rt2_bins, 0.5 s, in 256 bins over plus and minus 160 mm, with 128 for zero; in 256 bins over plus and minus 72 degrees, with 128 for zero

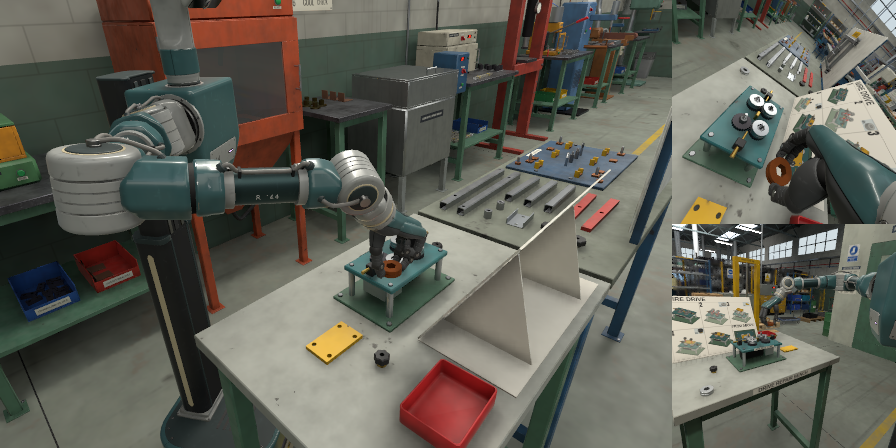R 540 -233 153, -1 1 -100, 62 79 0, 33, tips 15 22 124, 24 69 125, 7 69 125, -10 42 56, -22 41 51. Base. Camera 585 -860 566, -20 86 -46, 98 21 -3

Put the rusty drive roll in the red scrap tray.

0 171 31 86 128 127 117 207 128 128 128 128 128 128 128 128 128 128 128 128 128 128 128 128 128 128
